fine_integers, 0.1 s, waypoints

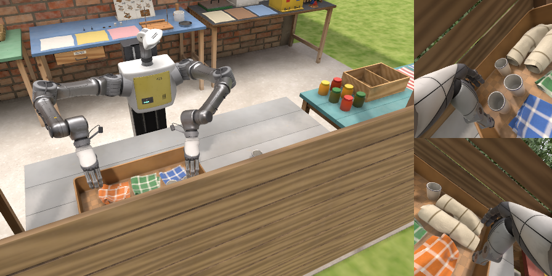R 696 -434 208, 0 1 -100, 100 0 0, 75, tips 11 5 134, 25 96 135, 7 97 136, -11 97 132. L 751 -32 149, 1 -1 -100, -94 33 -1, 87, tips 10 0 134, 25 -103 135, 7 -103 136, -12 -103 132. Base. Camera 1764 -417 1188, -71 33 -62, 42 91 0
69587,-43406,20765,-22144,-22209,-37,7547,1111,474,13356,2460,9627,13527,676,9655,13551,-1130,9711,13166,75075,-3236,14912,-18195,25575,-216,8687,1025,30,13401,2536,-10276,13525,673,-10277,13579,-1154,-10283,13152,0,0,0

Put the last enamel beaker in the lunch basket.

69623,-43342,20775,-22147,-22214,-29,7567,1105,399,13358,2552,9614,13514,670,9631,13548,-1127,9676,13163,74818,5704,16912,-18018,25683,59,8680,976,19,13399,2528,-10276,13616,668,-10296,13580,-1150,-10302,13150,-3,-61,-3
